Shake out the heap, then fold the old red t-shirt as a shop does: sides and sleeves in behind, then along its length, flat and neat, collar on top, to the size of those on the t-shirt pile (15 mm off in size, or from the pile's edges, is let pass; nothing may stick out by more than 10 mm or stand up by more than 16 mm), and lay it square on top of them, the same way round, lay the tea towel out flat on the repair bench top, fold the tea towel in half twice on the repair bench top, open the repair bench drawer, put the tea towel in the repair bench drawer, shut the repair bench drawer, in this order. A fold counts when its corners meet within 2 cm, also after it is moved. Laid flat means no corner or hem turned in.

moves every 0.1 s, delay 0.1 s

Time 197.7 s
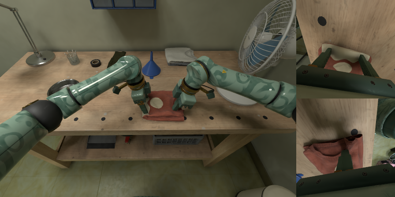C550 R526618335475597501500501400000e599564292 L496621342525597500500500600079e425576298 E500550

R506502493
R507501494
R508501495
R507501496
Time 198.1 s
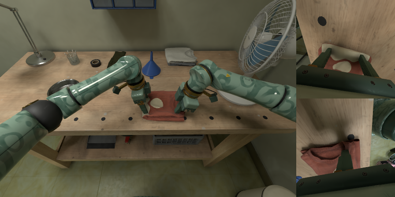C550 R529619332475597501500501400000e602565290 L496621342525597500500500600079e425576298 E500550

R505500497
hold
hold
hold
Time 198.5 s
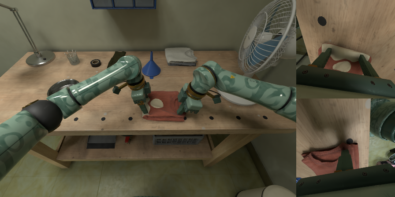C550 R531620331475597501500501400000e604565288 L496621342525597500500500600079e425576298 E500550

hold
R500500500
R500502499 L500501499
R501504499
R501504499499500500500 L500501499500500501500
R500503500 L501501499
R500503500
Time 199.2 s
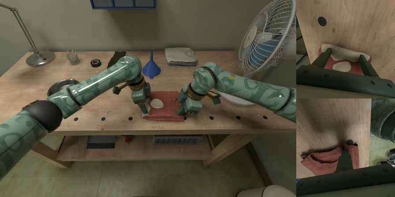C550 R531621331475597500500500400000e604565288 L496622342524597500500500600079e426576298 E500550

hold
R501502499
hold
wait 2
R500502495500500499500 L500501496
